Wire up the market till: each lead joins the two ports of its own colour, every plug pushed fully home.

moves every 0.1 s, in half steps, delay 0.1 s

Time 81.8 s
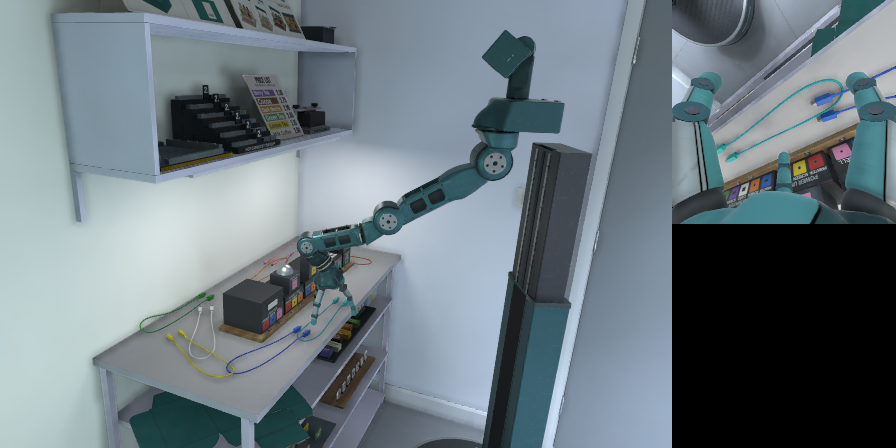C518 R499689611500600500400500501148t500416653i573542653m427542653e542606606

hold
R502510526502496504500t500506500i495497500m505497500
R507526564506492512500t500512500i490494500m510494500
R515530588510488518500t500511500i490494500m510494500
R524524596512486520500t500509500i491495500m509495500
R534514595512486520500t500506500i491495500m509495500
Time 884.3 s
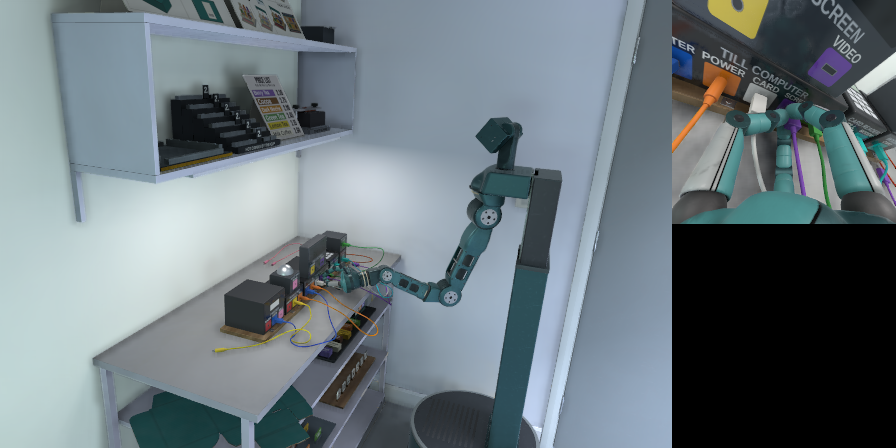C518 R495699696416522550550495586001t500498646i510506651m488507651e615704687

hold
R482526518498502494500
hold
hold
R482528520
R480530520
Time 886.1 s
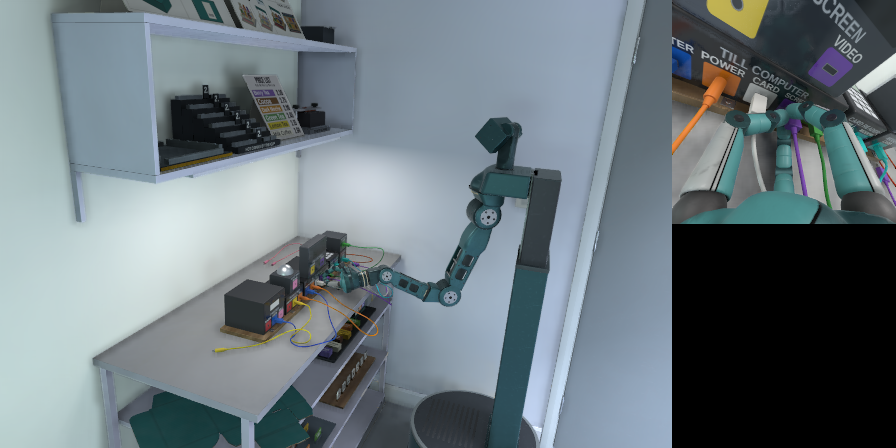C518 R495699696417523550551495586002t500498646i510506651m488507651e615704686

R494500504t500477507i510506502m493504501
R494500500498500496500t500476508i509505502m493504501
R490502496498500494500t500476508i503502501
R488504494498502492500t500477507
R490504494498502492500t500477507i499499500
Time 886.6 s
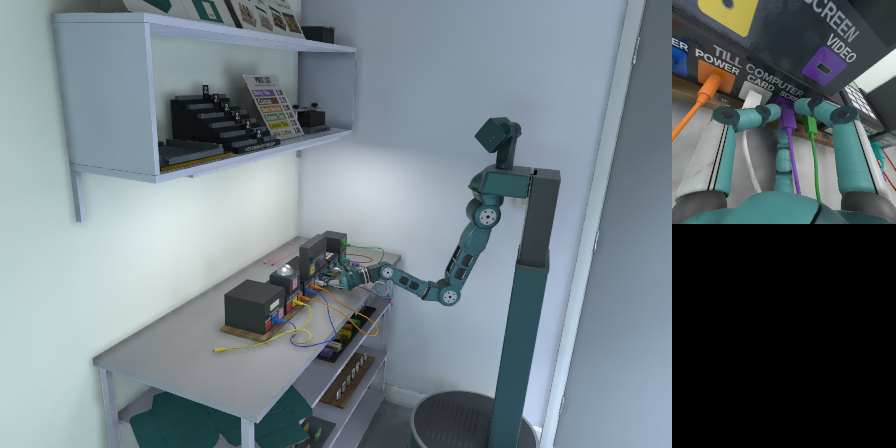C518 R496698697417527549550495587024t500486649i520512653m479512653e615704687

R490504492498502494500t500476507m502499500
R488508492498502494500t500476507
Rm503498500
Rm504498499
R494518496t500484504m504498499
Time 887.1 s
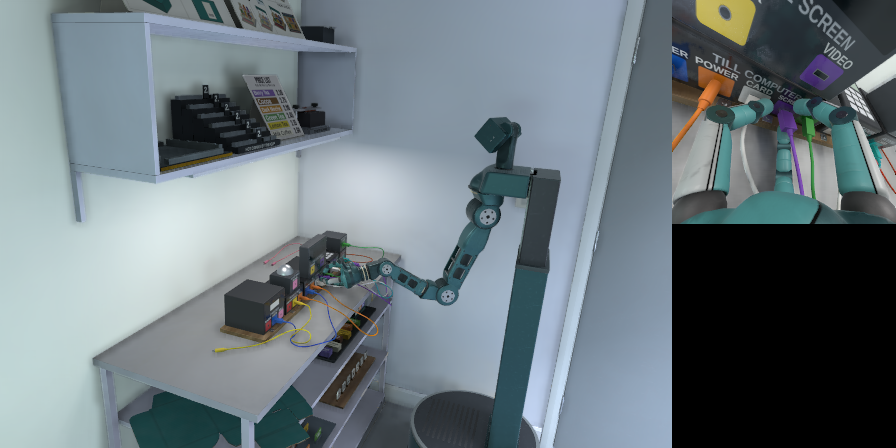C518 R496697697418530550551495586030t500476653i519511652m479512653e612703686

Rm504498499
Rt500486504m504498499
hold
Rt500487504m500500499
Rm499501500
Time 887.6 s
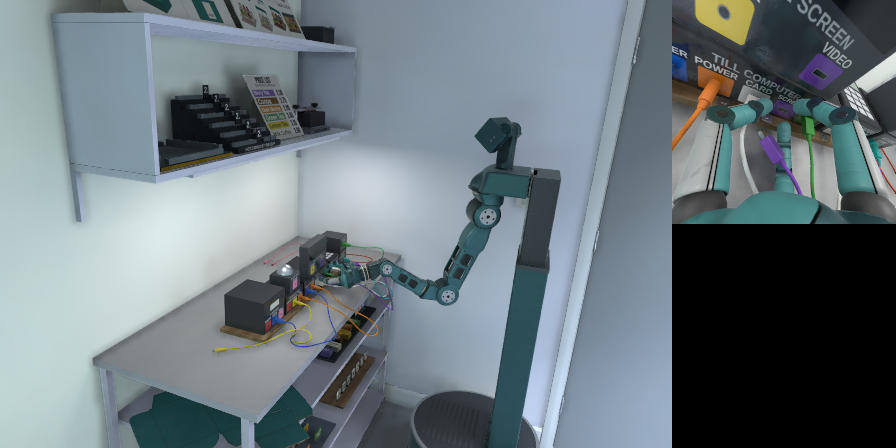C518 R496697697418530550551495586028t500476653i519511652m483510652e613704687

Rt500488503
hold
Rt500488503
Rt500489503
hold
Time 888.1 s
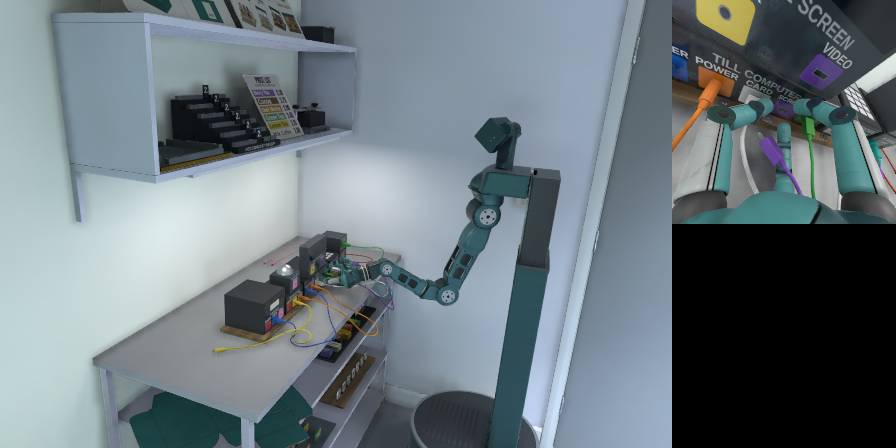C518 R496697697418529550551495586028t500476653i519511652m481511652e613704686

hold
Rt500490503
R496512498t500489503
R500502504t500490502
R504496506496502494500t500490502i501500500m499501500
R504496502488504492500
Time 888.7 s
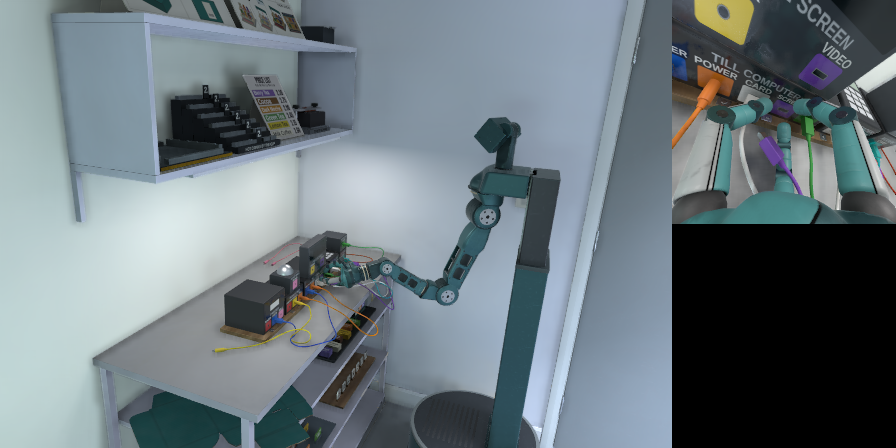C518 R496697697419530549550495586030t500474654i519511652m481511652e613704687

R504494498484506490500t500493501i503502500m497502500
R504492496482506490500t500494500
R504492496480506490500t500497499i504502500m496502500
R504494498480506488500t500504498
R502494500480506488500t500504498i504503500m496503500
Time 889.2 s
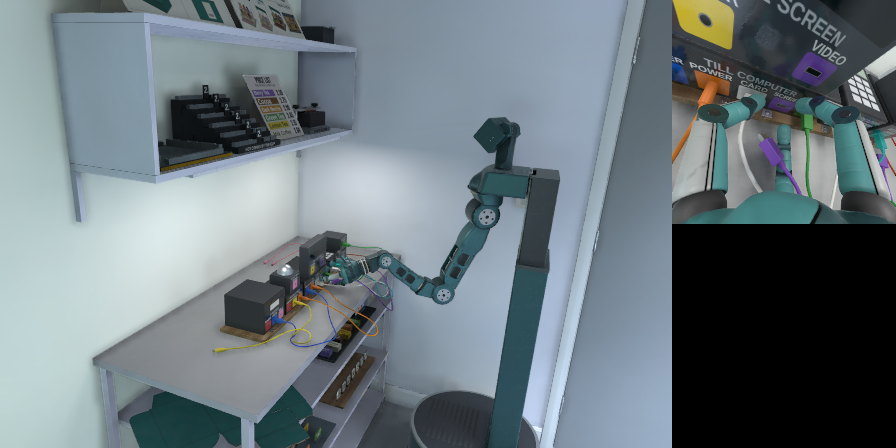C518 R498696697424545548554502584040t500465654i522513653m478513652e609702687

R502496500480508490500
R502496500482508490500t500498499i505503500m495503500
R504496502482506490500m497502500
R502496502480506490500t500496500i504502500m496502500
R502500502480506488500i503502500m497502500
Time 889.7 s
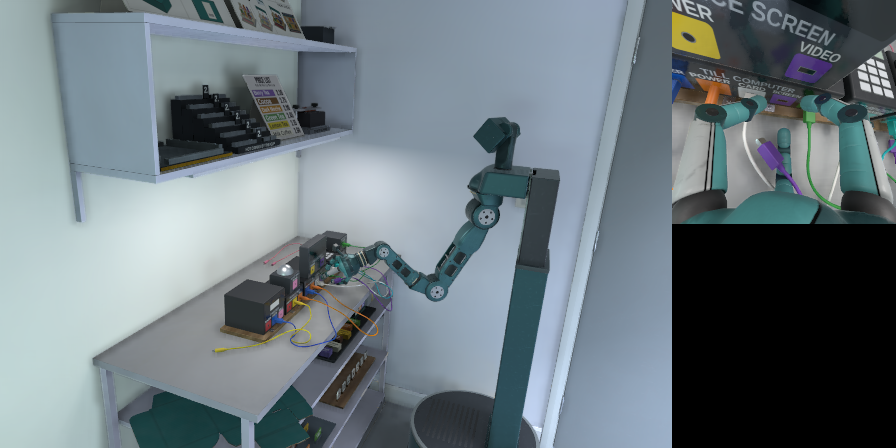C518 R499695697433560543560511579048t500467652i528516653m472516653e602699687

R502500502480506488500t500495500i504502500m496503500
R502502502482506490500
R502502502482506490500t500495500i504502500m496502500
R502504504480508488500i503502500m497502500
R502504504480508490500t500496500i505503500m496502500
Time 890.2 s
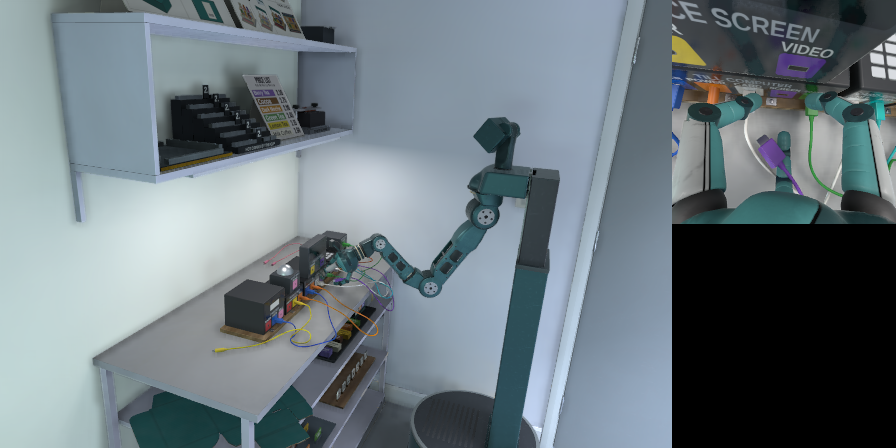C518 R499695698442574534566519572060t500461652i533519653m467519653e597696689

R502506504482506490500t500497500m497502500
R502504504486504492500
R500500502492502496500
R500500500t500499500
hold
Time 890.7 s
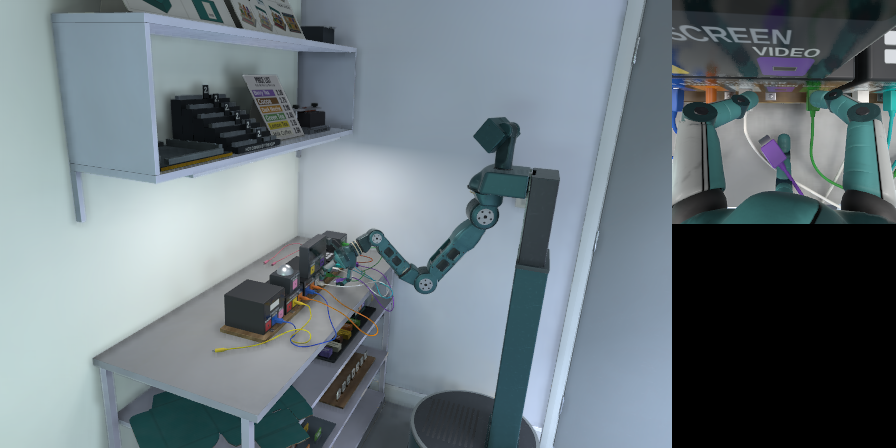C518 R500697698450583525572523566069t500457652i537522653m463521653e593694691

hold
R500500500500498500500i499500500
R498500494502488502500t500501500
R496500490504476506500t500500501m501500500
R496500488504470506500t500504500i494497499m506496499
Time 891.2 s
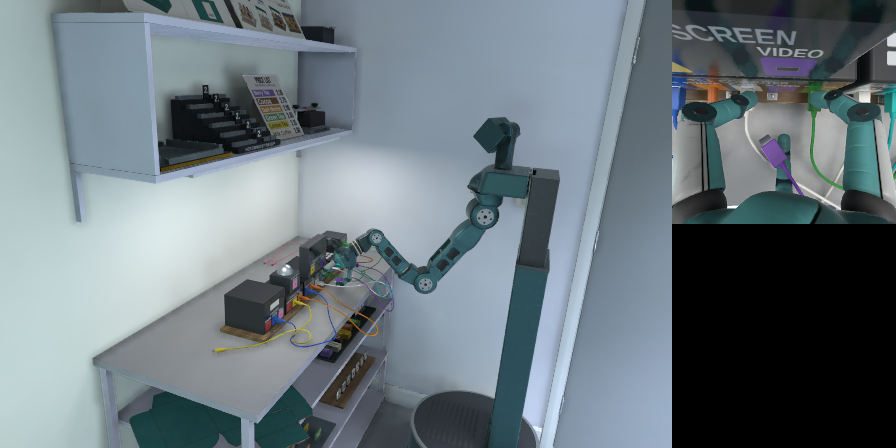C518 R500697698449582524569523569069t500457652i537521653m463521653e593694692

R498500488504470506500t500502500i499499500m501499500
R498502488504470506500
R498502486502470506500i501500500m499501500
R498500488502470506500
R500500488504470506500t500501500i499499500m501499500
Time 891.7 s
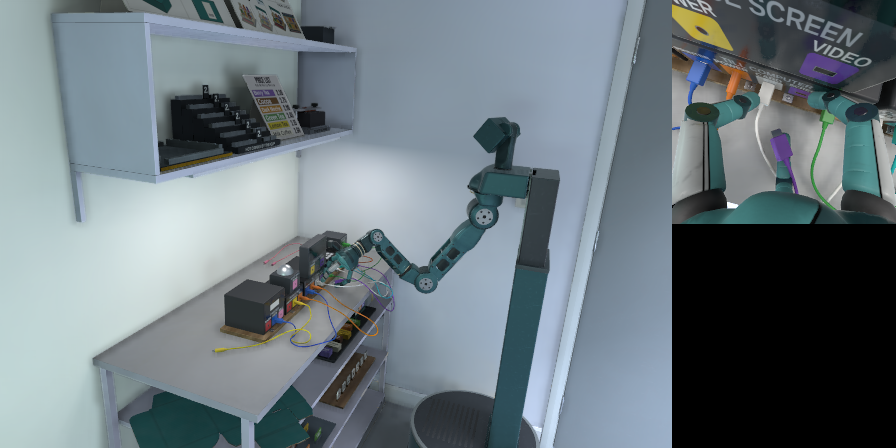C518 R499697694439578511545524586064t500459652i535520652m465520652e595695695

R502500488504470506500t500505499i494497499m506497499
R502500488504470506500t500510498i488493497m512493497
R502502488504470506500t500515496i481489494m519489494
R502502488502470506500t500498501i503502501m497502501
R504502488502470506500
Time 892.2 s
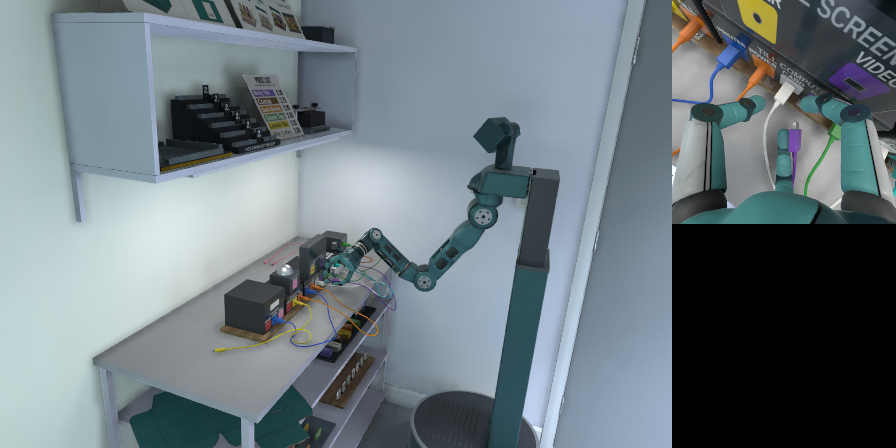C518 R499697690433574495517522596040t500469650i524514650m476514650e594694698

R506502490504470506500t500493502i510506503m491505503
R506502490504470506500t500497501i504503501m496502501
R506502490504470506500t500500501
R506502492504470504500t500501500
R508502492504470504500i499500500m501500500
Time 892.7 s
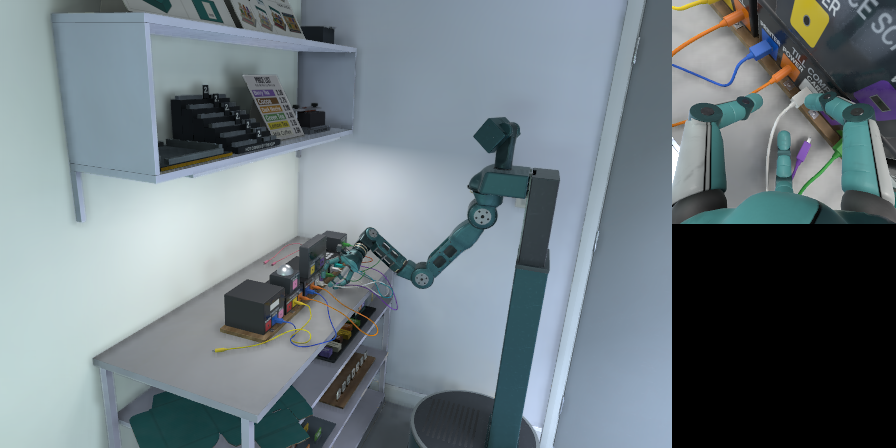C518 R500697686432570478488519597056t500463653i532518652m469518652e593693701

R508502492504470506500
R508504492502472506500
R504502496500484504500
hold
hold
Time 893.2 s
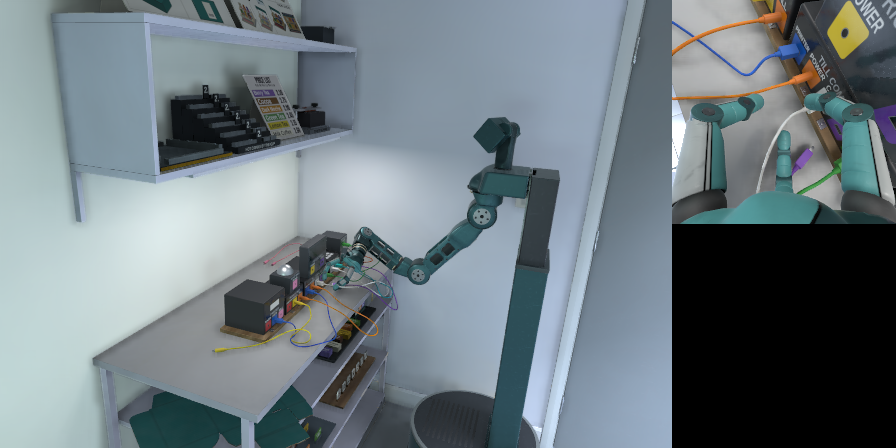C518 R502698684436568463464516592055t500464652i531518652m469518652e590690704

R504494506502500498500t500502500i498499500m502499500
R508488510t500504499i495497499m505497499
R506478512504500502500t500514496i483490494m516490494
R504472512510502504500t500504500i497498500m503498500
R506482518520504506500t500502502i499499502m501499502
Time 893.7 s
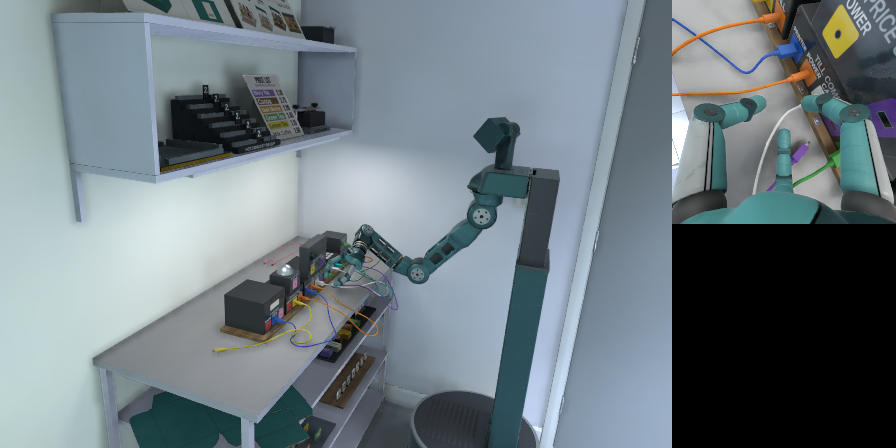C518 R504694686436568465463513592034t500473650i521512649m479512649e589689704

R506496524528506508500t500498502i504502503m496502503
R506506526530506508500t500507498i491495497m509495497
R508508526530506508500t500502500i499499500m501499500
R508508526532506511500t500508498i491495497m509495497
R508506528532506511500t500498501i504502502m496502502
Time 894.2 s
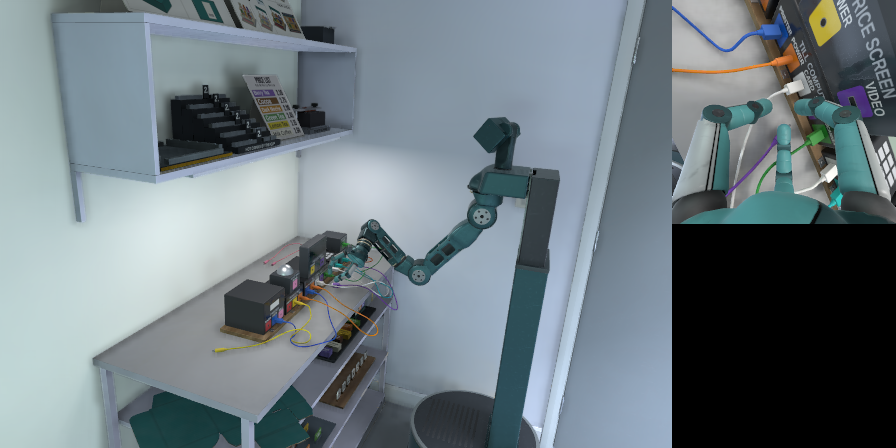C518 R505694693429569487469485594030t500475652i520511651m480511651e592692702

R508508528532504511500
R506508524530504508500i505503502
R504504514518504504500
hold
Rm498501501
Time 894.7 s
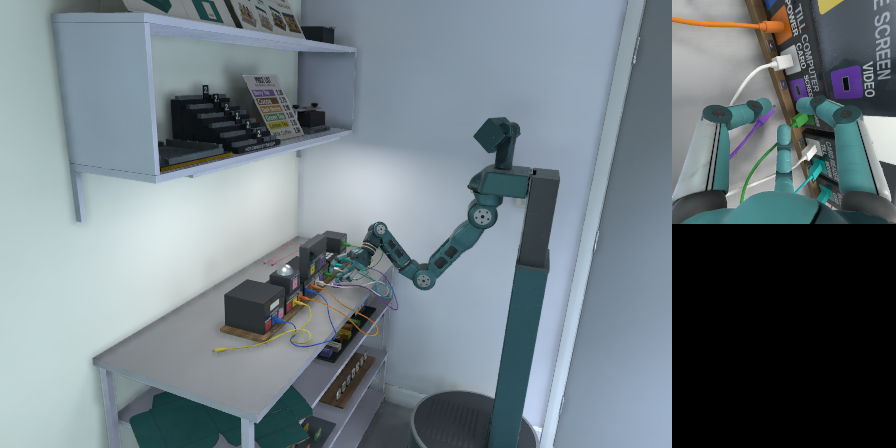C518 R506695700424564505474462589034t500474652i522513652m479512652e594694700

hold
Rm498501501
R500502498m498501500
R498504490
R498508484m498501500
R500516488m498501501
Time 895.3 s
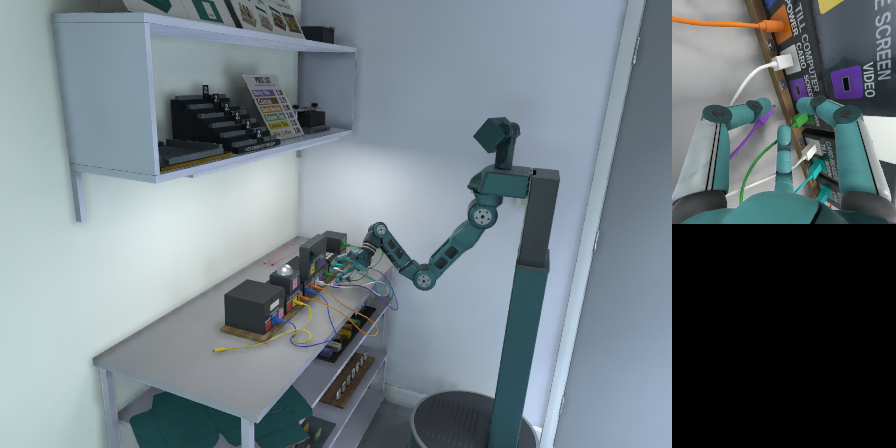C518 R506696699424564506474462589035t500474652i523513652m478513652e595694699

R500524498m498501501
R500524504
R502520504
R500516500
R498510494
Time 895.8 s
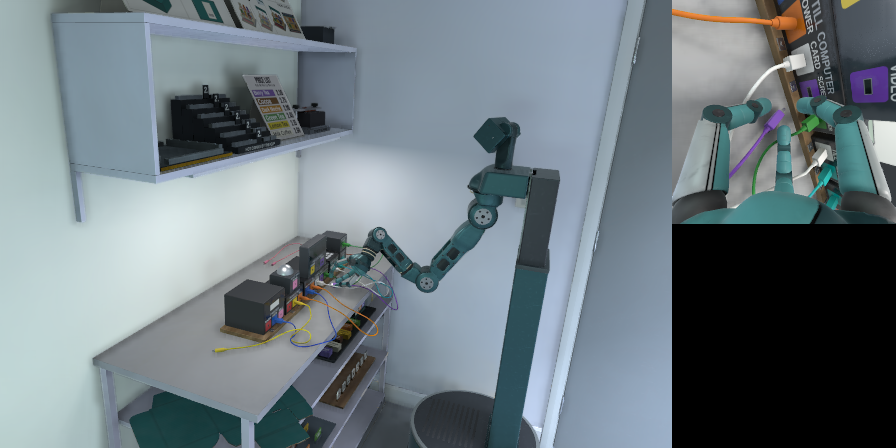C518 R506701698424564506474462589036t500474652i523513652m477513653e597696698

R498506490
R500502490m499501500
R500500494
hold
hold
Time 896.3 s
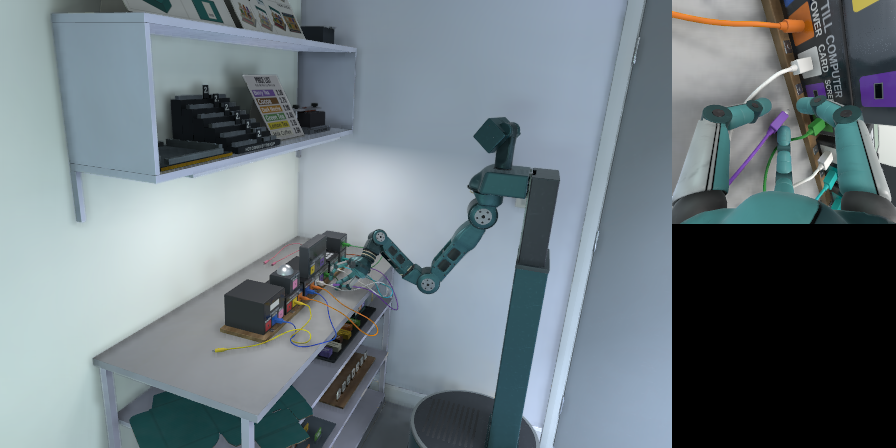C518 R506702696424565506474462589036t500474652i523513652m476514653e598697697

R500496504i499500500m501500500
R500488508t500505498i493496497m507496497
R500470506t500501500i498499500m502499500
R500456500498502500500t500503499i495497498m505497498
R504450492486508500500t500511496i486492493m514492493
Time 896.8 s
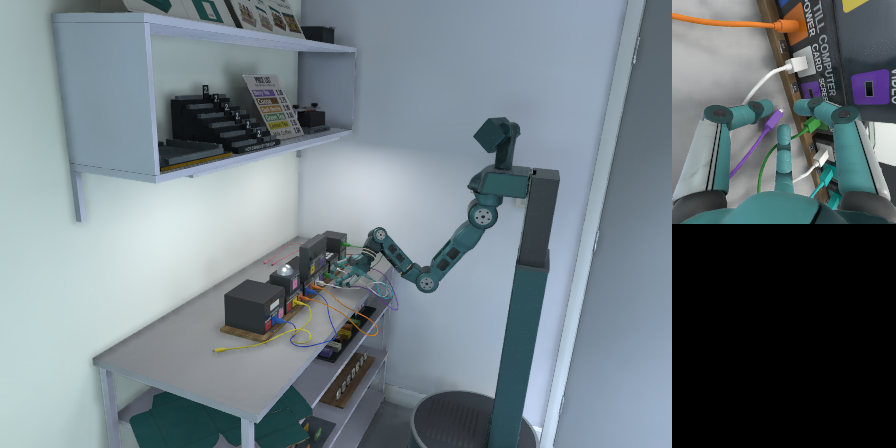C518 R506699697424565506474462589029t500477651i519511651m480512651e596696698

R508452486474516498500t500502501i499500501m502499501
R510466488470520498500t500505498i493496497m507496497
R510478494468520497500t500495503i507504504m494503504
R512490496466518497500t500497502
R514498496468518499500
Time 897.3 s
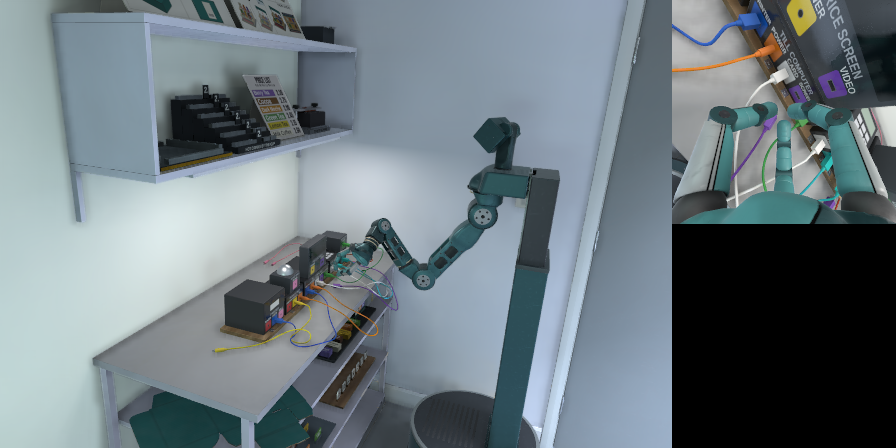C518 R509688694426567501489486598018t500481651i514508650m485508650e595694700

R514504498468520499500
R514506498468520499500
R514506498468518497500
R514506500468518497500
R514508500468518499500
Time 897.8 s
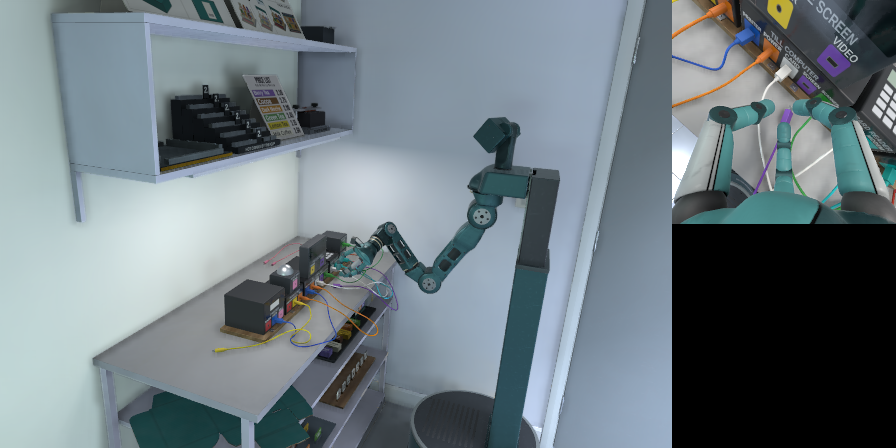C518 R512689693427568494505514599025t500478653i518510652m482510652e601698700

R514508498468518499500
R514508498468520499500
R514508498468520497500
R514508500468518497500
R514508500468518499500
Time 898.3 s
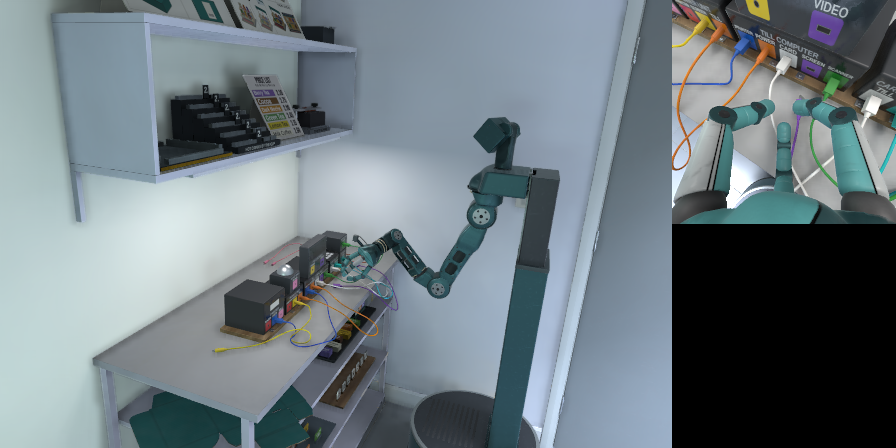C518 R516691693426566487523543587025t500478653i518510652m482510652e611702698

R514508500468520499500
R516508498468520497500
R514508498468518497500
R512508500466518499500
R512508500466518499500
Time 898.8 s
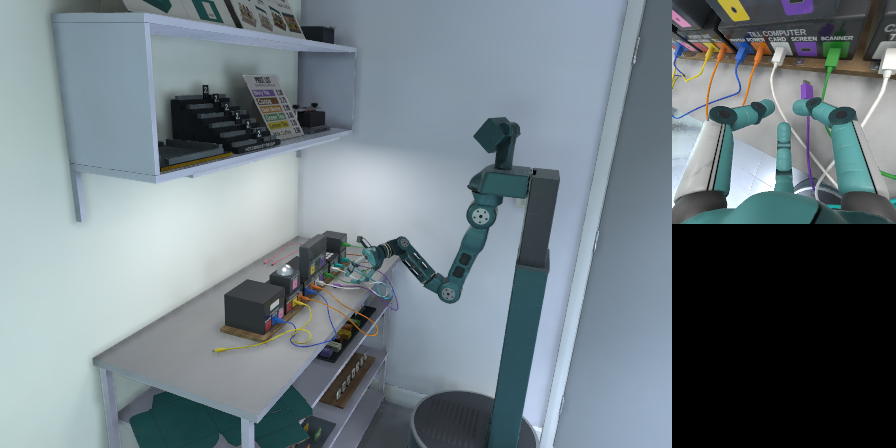C518 R520693693424562480538566564025t500478653i518510652m482510652e621706695

R512508500468518497500
R508510502468520497500
R502510506468520499500
R490510512468518499500
R482510516470516500500
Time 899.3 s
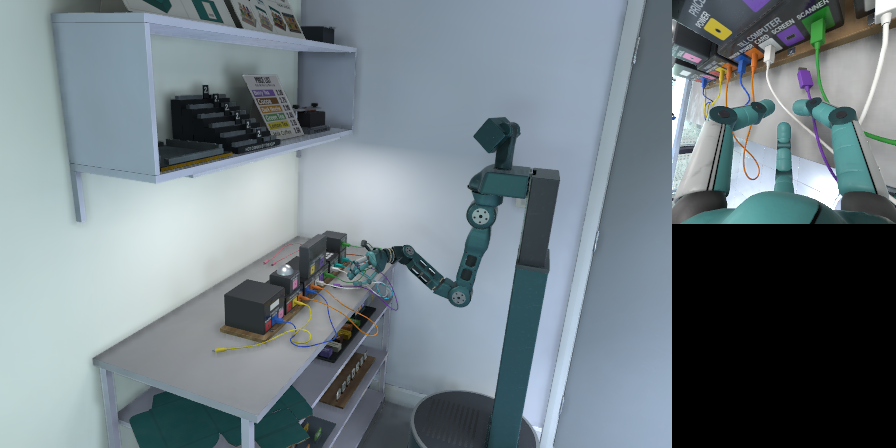C518 R522695693421556475548582532025t500478653i518510652m482510652e631707691

R486506510482510500500
R494502502
hold
hold
R486500502512502496500
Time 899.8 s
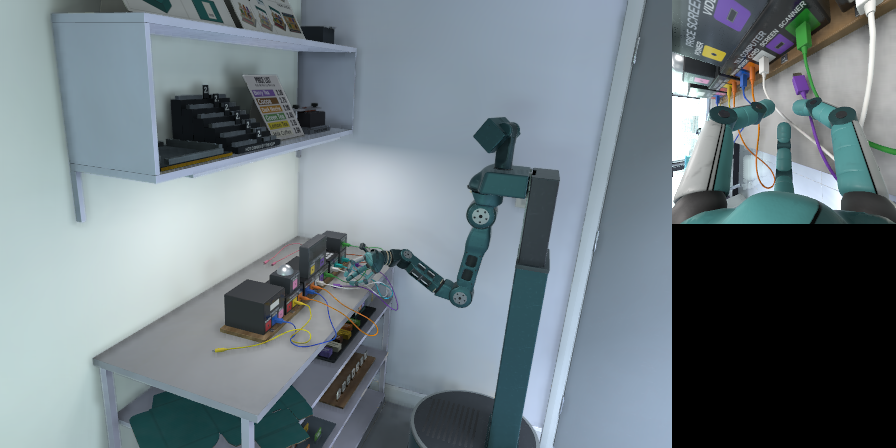C518 R519697695419553473550585517025t500478653i518510652m482510652e631707691

R472502504522506494500
R468502503526506494500
R470502504528506492500
R470500504528506492500
R470502504524506494500
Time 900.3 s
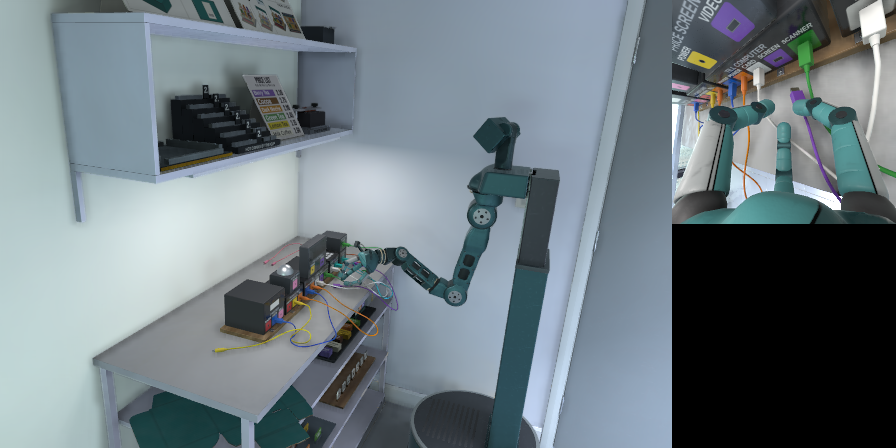C518 R513697696421560488555578530025t500479653i518510652m482510652e624706692

R474514504516504496500
R482524504
R492524502
R498520500
R500516500
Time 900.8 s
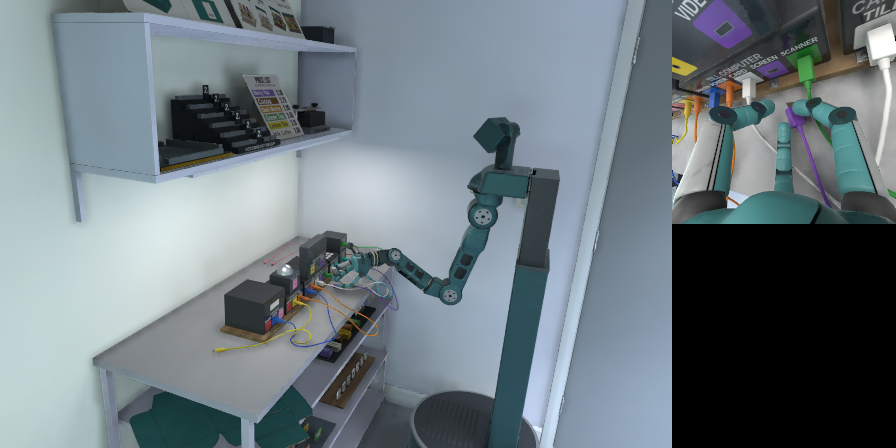C518 R507701697423564498558572538025t500479653i518510652m482510652e620706692

R500512500t500503500i499499501m502499501
Rt500509500i494497501m507496501
R500504500t500505500i492496501m504498500
R500504502t500505500i495497500m506497499
R500504502t500502499i496498498m505497498
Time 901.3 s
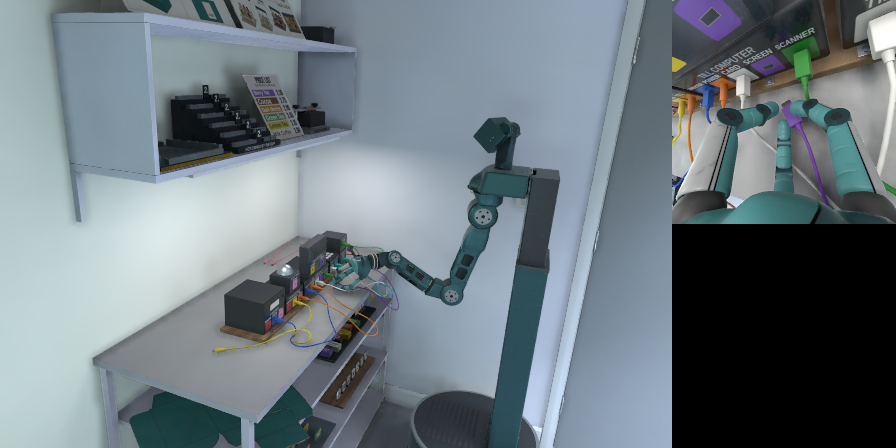C518 R507704697423564498558572538016t500485653i515509654m485509653e621706692

R500504500t500506498i492495495m510494496
R500506500t500506498i491495495
Rm509495495
Rt500502499m509495496
Ri490494495
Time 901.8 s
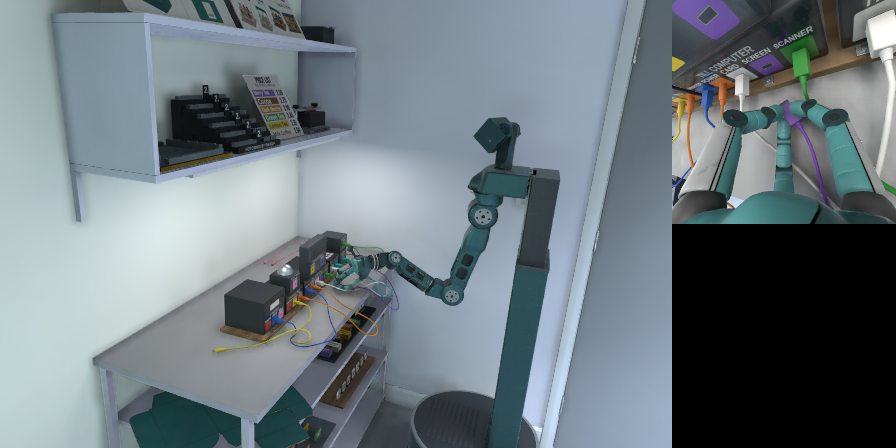C518 R508704698423563498558572538010t500492651i515508654m487507653e621706692

R500504500m509495496
R500498500
R500492500
R498480498
R496468496
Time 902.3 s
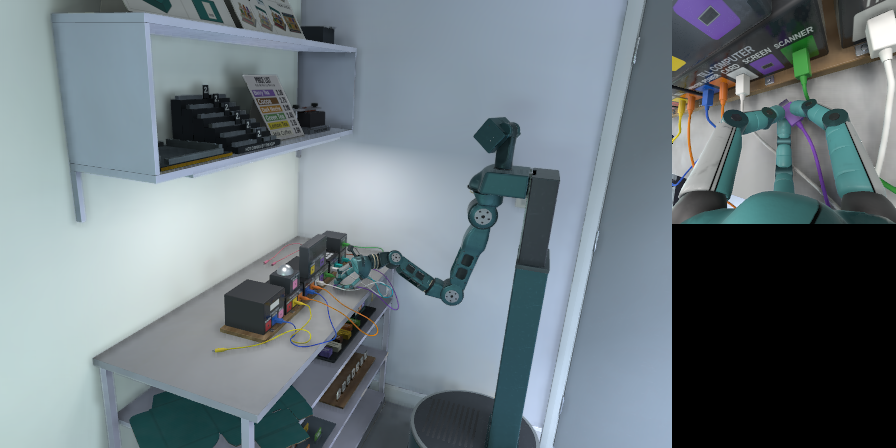C518 R508703697423564497558572538009t500492650i515509654m488507653e621706692

R496460492
R496456492
R496470494
hold
hold
